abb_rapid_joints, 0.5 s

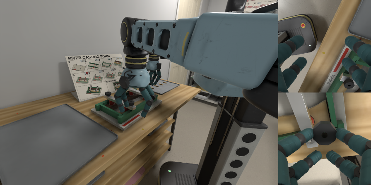R joints 85 49 -82 132 91 -96 -143, 338 -128 142, 0 -1 -100, -69 -72 0, 27, tips 19 -21 131, 19 22 131, -19 10 128, -19 -12 128. L joints 96 67 -87 124 -84 96 45, 394 238 171, 0 0 -100, 98 -22 0, 56, tips 19 36 131, 19 -36 131, -19 -36 131, -19 36 131. Torso joints 707. Base. Camera 351 587 376, 8 -92 -39, -99 -10 4
T_ROB_R: MoveAbsJ [85.4,49.0,-81.8,132.4,90.7,-95.9,-142.9], vmax, fine, tool0;
T_ROB_R: g_MoveTo 26.7;
T_ROB_R: Set_thumb [18.6,-21.4,130.9];
T_ROB_R: Set_index [18.6,21.5,130.9];
T_ROB_R: Set_middle [-18.6,10.1,127.7];
T_ROB_R: Set_ring [-18.6,-12.2,128.3];
T_ROB_L: MoveAbsJ [95.9,66.6,-87.2,123.6,-83.6,95.5,44.6], vmax, fine, tool0;
T_ROB_L: g_MoveTo 55.5;
T_ROB_L: Set_thumb [18.5,35.5,130.7];
T_ROB_L: Set_index [18.6,-36.2,130.7];
T_ROB_L: Set_middle [-18.6,-36.0,130.8];
T_ROB_L: Set_ring [-18.6,35.6,130.8];
Set_torso [706.8];
Set_base [0.0,0.0,0.0];

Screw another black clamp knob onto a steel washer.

T_ROB_R: MoveAbsJ [84.4,38.5,-84.1,129.9,87.9,-94.7,-147.5], vmax, fine, tool0;
T_ROB_R: g_MoveTo 11.5;
T_ROB_R: Set_thumb [18.6,-14.8,128.9];
T_ROB_R: Set_index [18.6,9.5,127.4];
T_ROB_R: Set_middle [-18.6,11.1,128.1];
T_ROB_R: Set_ring [-18.6,-11.9,128.0];
T_ROB_L: MoveAbsJ [96.0,66.7,-87.1,123.6,-83.4,95.6,44.6], vmax, fine, tool0;
T_ROB_L: g_MoveTo 56.2;
T_ROB_L: Set_index [18.6,-36.5,130.7];
T_ROB_L: Set_middle [-18.6,-36.3,130.9];
T_ROB_L: Set_ring [-18.6,35.9,130.8];
Set_torso [705.9];
Set_base [0.1,-0.1,0.0];
